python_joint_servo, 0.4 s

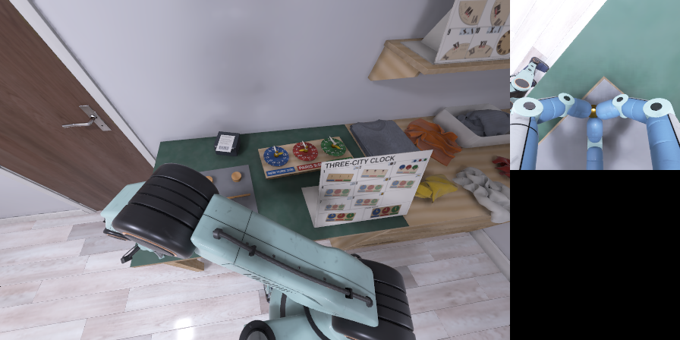R joints -66 56 83 -7 39 56, 224 535 12, 0 0 -100, 97 26 0, 8, tips 0 -13 132, 9 5 132, -12 6 132. Torso joints 313. Base. Head -7 56. Camera 40 201 734, 56 -7 -83, -13 -99 0
arm.servo_j([-1.146, 0.978, 1.447, -0.118, 0.688, 0.977])
arm.gripper.move(0.008)
arm.move_thumb(0.000, -0.013, 0.132)
arm.move_index(0.009, 0.005, 0.132)
arm.move_middle(-0.012, 0.006, 0.132)
torso.move(0.313)
base.move(0.000, 0.000, 0.000)
head.move(-0.128, 0.973)

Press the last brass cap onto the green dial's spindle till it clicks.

arm.servo_j([-1.115, 0.886, 1.542, -0.117, 0.681, 0.986])
arm.gripper.move(0.005)
arm.move_thumb(0.000, -0.012, 0.132)
arm.move_index(0.008, 0.004, 0.131)
arm.move_middle(-0.009, 0.005, 0.131)
